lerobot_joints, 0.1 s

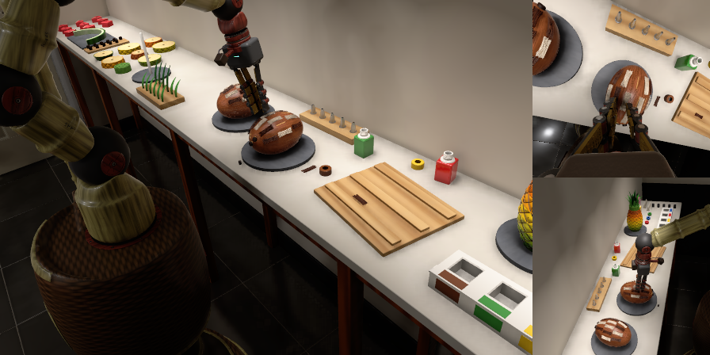R joints -21 -32 63 85 -11 59 -4, 470 120 1001, 16 -11 -98, 48 -86 18, 19. Torso joints 123. Base. Camera 40 -921 1510, 31 77 -55, 89 -44 -11
{"j1.pos": -20.8, "j2.pos": -32.3, "j3.pos": 63.1, "j4.pos": 84.5, "j5.pos": -10.8, "j6.pos": 58.8, "j7.pos": -3.7, "grip.pos": 14, "t1.pos": 123.2, "forward.pos": 0.0, "left.pos": 0.0, "turn_left.pos": 0.0}

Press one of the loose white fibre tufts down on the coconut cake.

{"j1.pos": -21.0, "j2.pos": -31.4, "j3.pos": 63.0, "j4.pos": 83.6, "j5.pos": -11.6, "j6.pos": 59.8, "j7.pos": 5.8, "grip.pos": 14, "t1.pos": 123.2, "forward.pos": 0.0, "left.pos": 0.1, "turn_left.pos": 0.0}
